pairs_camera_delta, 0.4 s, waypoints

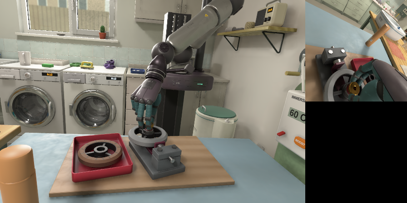R -12 68 591, -6 96 29, -41 24 -88, 22, tips 13 27 124, 24 63 125, 6 64 125, -10 43 56, -22 42 51. Camera 330, 7 -96 -28

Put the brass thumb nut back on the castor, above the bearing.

position x=-1 y=-1 z=-2 rotation rx=-1.7 ry=+13.9 rz=+4.8 grip=-15 thumb thumb_x=+2 thumb_y=+15 thumb_z=-4 index index_x=-1 index_y=-6 index_z=-2 middle middle_x=+0 middle_y=-4 middle_z=-1 ring ring_x=+0 ring_y=-1 ring_z=+1 little little_x=+0 little_y=+0 little_z=+0
